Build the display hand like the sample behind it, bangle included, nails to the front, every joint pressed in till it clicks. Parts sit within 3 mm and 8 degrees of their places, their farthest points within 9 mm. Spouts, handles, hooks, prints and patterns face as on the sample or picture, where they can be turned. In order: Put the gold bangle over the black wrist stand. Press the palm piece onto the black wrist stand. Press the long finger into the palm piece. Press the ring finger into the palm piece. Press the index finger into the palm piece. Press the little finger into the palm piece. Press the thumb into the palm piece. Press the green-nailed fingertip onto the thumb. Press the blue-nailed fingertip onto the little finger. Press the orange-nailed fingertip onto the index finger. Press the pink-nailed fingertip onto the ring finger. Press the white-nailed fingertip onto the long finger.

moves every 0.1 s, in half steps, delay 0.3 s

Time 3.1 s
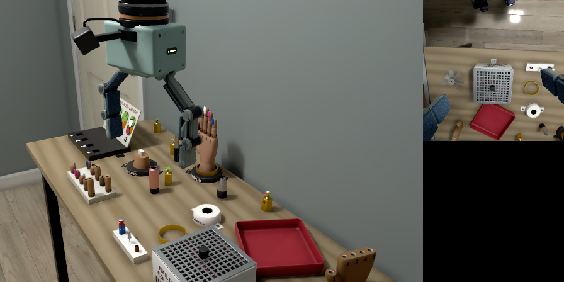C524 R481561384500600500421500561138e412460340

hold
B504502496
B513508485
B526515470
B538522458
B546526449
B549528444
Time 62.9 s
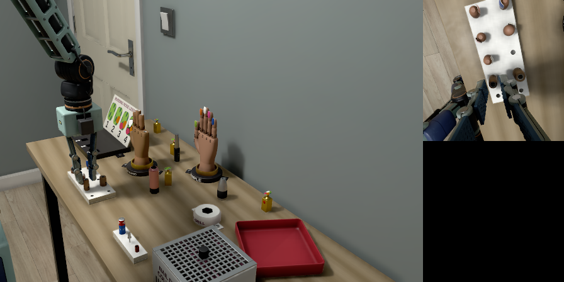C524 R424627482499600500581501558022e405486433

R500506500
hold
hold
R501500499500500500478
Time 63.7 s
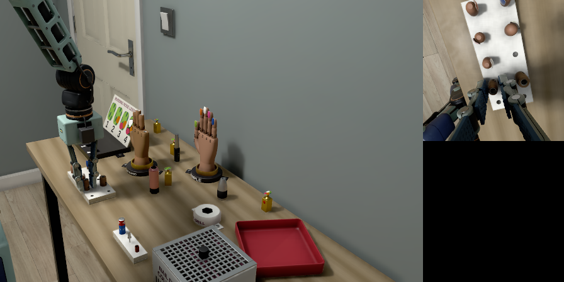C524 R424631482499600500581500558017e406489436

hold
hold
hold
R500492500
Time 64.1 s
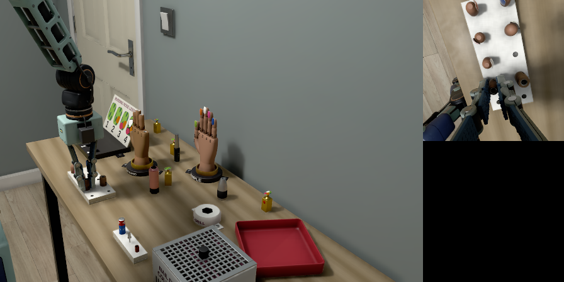C524 R424631482499600500581500558014e406489436

R501482501
R506466505
R515452513
R527440527
R539432538497500500500
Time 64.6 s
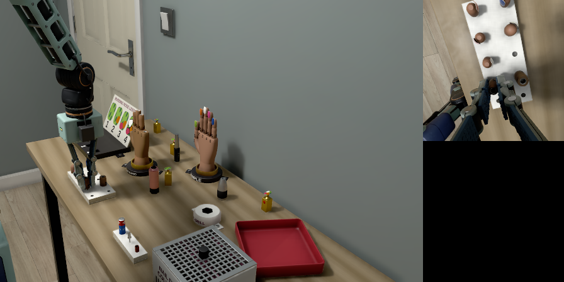C524 R424630482499600500581500558014e405488435

R546428545
R550428549500500500500
R550430549
R552432550
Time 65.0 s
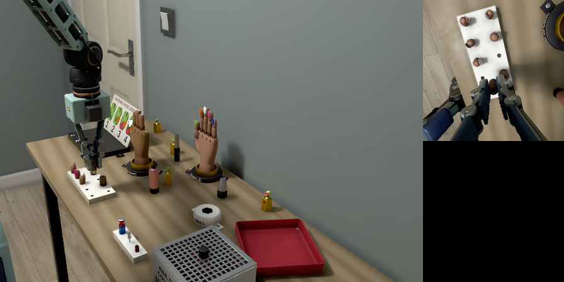C524 R429617487499600500581501558014e407484431

R552434550
R553436551
R555442553
R556452554
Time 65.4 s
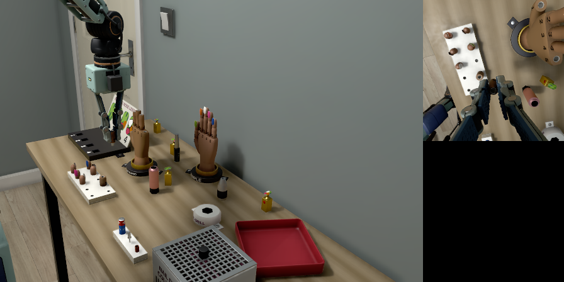C524 R441601498499600500581501558014e411483431

R549478547
R537506536
R521536522
R508554510
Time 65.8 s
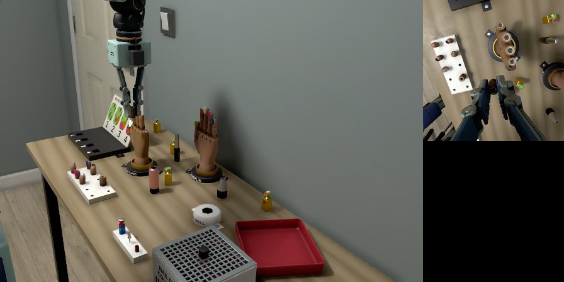C524 R453588509499600499581501559014e418489435

R503550503
R501532499
R501514499
R500504500
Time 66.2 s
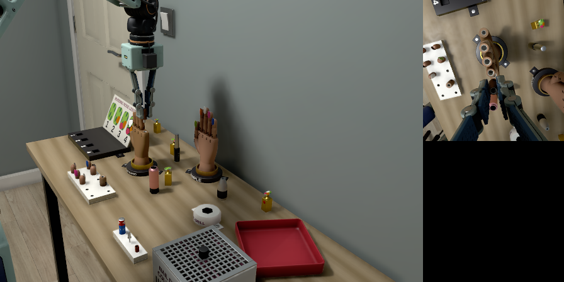C524 R458594514499600499581501558014e422496440

hold
hold
hold
R499502499
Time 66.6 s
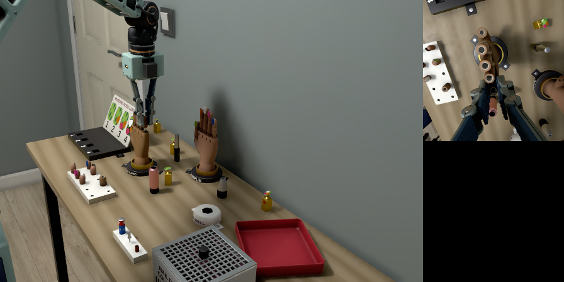C524 R458599514499600500581501558014e422497441

R499504499
R499504499
R500506500
R500506500
R500506500
R500508500
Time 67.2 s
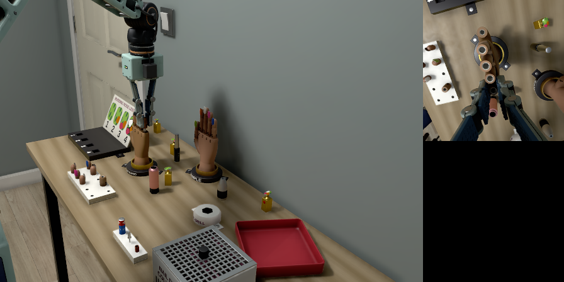C524 R458599514499600500581501558014e422497441

R499512499
R499514499
R498512496
R498512496
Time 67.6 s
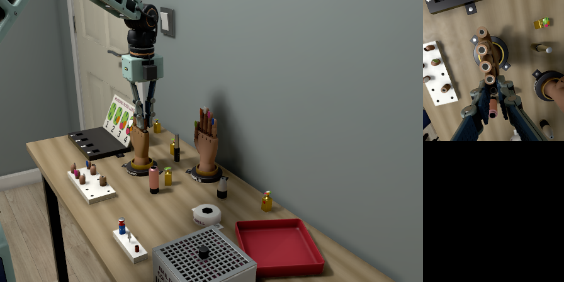C524 R458600514499600500581501558014e422498442

R498516496
R498522496
R498526496
R498532496
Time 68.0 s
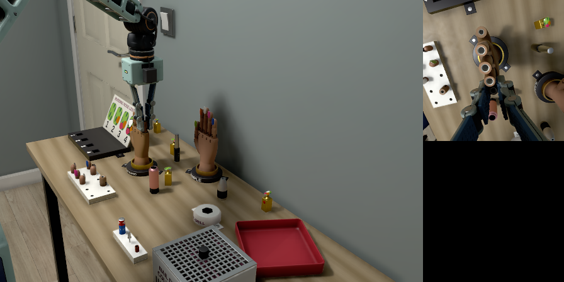C524 R458602514500600501581500559014e422498442

R498536496
R498542496
R498546496
R497550494
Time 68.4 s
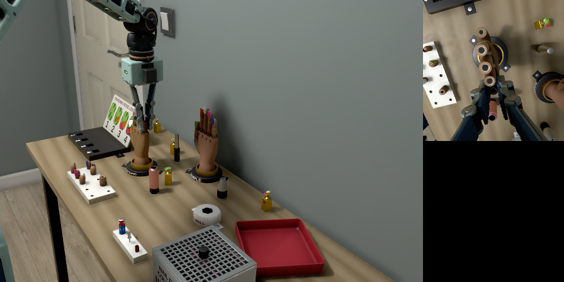C524 R458602514500600501581499559014e422498442

R497554494
R503506506499500501500
hold
hold
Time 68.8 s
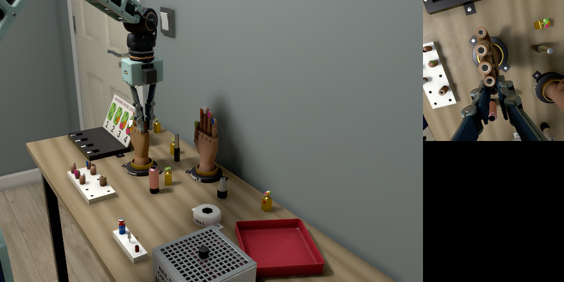C524 R458602514500600502581499559014e422498442

R502506504501500499500
hold
hold
R501502501500500500500
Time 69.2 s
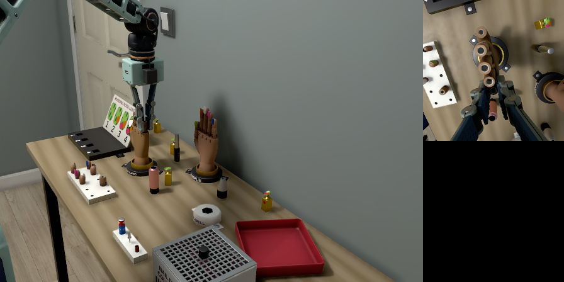C524 R458602514499600501581500559014e422498442

hold
hold
hold
R500500500
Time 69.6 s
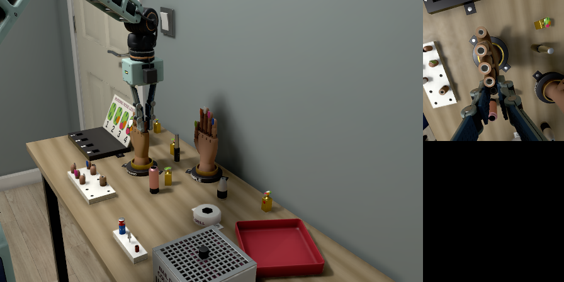C524 R458602514499600501581500559014e422498442

hold
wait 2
R500500500500500500515
hold
hold
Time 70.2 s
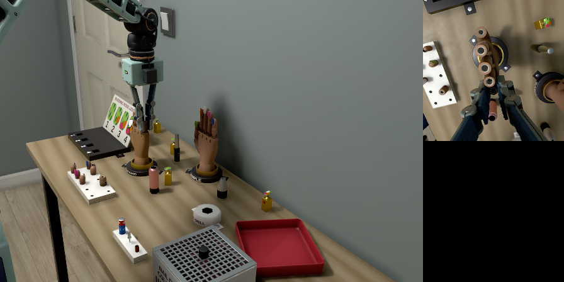C524 R458602514499600501581500559014e422498442

hold
R500500500
R501488501
R501472501500500500497
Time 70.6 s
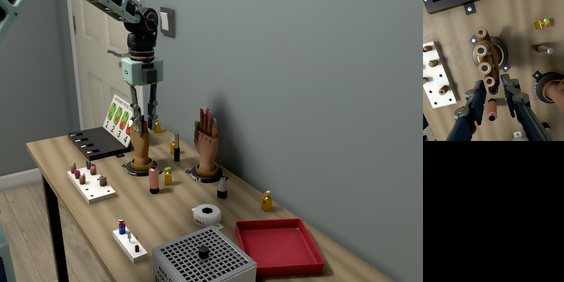C524 R458602514499600501581500559029e422498442

R497448497
R491432492
R476442476
R458470460
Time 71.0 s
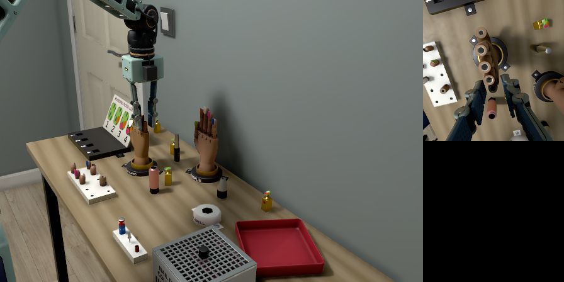C524 R459599514499600501581500559026e422497441

R444506446
R436534437
R436556437
R441568441
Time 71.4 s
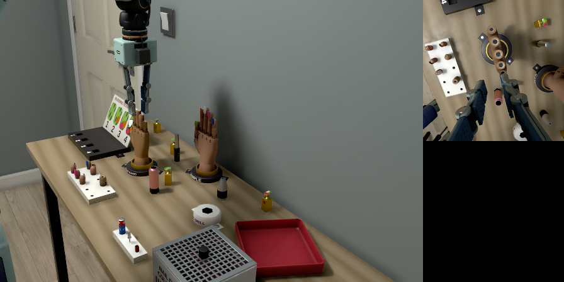C524 R453588509500600501581500559026e418488434

R449580449
R460586461497502500500
R472590472
R482584484
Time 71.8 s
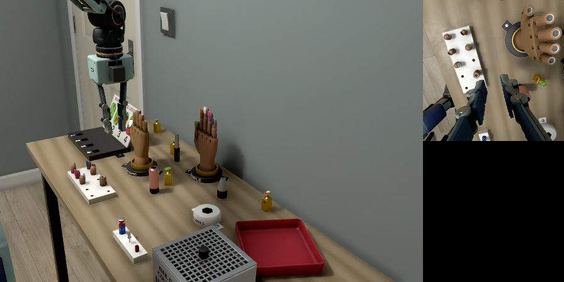C524 R440599496500600501581499559026e411481428

R492564490
R498540496
R499518499
hold
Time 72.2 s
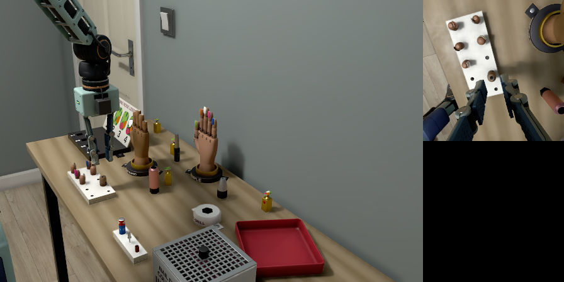C524 R433618489500600500581500558026e409485433

hold
R501506499
R501514499
R500520497
